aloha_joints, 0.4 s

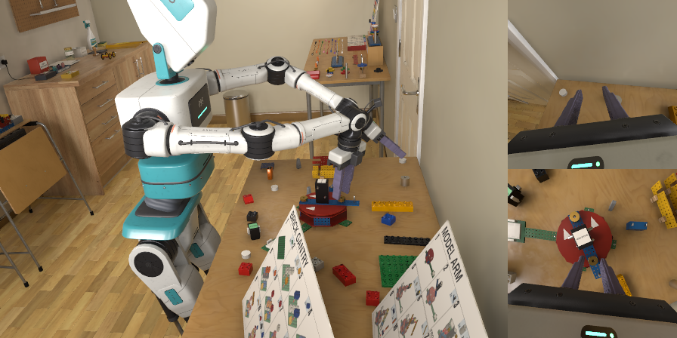R joints 84 -2 -86 38 -87 90 -104, 560 -1 890, -15 11 -98, 58 81 0, 38. L joints 95 26 -122 62 -120 43 77, 759 279 903, 68 19 -71, 26 -97 0, 49. Torso joints 364. Base. Camera 589 -1322 1607, -20 88 -42, 98 17 -10
[1.649, 0.446, -2.122, 1.085, -2.100, 0.756, 1.336, 0.39, 1.463, -0.040, -1.492, 0.665, -1.519, 1.579, -1.820, 0.29, 0.364, 0.000, 0.000, 0.000]

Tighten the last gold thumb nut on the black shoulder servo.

[1.649, 0.444, -2.122, 1.083, -2.101, 0.758, 1.338, 0.39, 1.484, -0.023, -1.560, 0.829, -1.607, 1.540, -2.091, 0.29, 0.364, 0.000, 0.000, 0.000]
